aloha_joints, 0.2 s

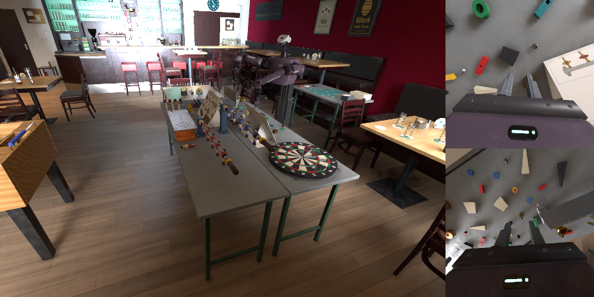R joints 122 66 -128 110 -78 9 -8, 435 -343 233, 0 0 -100, -66 -75 0, 38. L joints 99 13 -126 79 -58 14 108, 530 80 123, 0 0 -100, 76 65 0, 27. Torso joints 781. Base. Camera 2153 1395 852, -58 -65 -50, -75 66 2
[1.727, 0.229, -2.195, 1.387, -1.014, 0.250, 1.893, 0.24, 2.129, 1.148, -2.234, 1.922, -1.357, 0.149, -0.138, 0.34, 0.781, 0.000, 0.000, 0.000]

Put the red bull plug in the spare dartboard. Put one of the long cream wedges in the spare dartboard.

[1.727, 0.232, -2.195, 1.388, -1.012, 0.249, 1.891, 0.24, 2.129, 1.145, -2.233, 1.924, -1.357, 0.149, -0.134, 0.34, 0.781, -0.010, -0.029, -0.007]
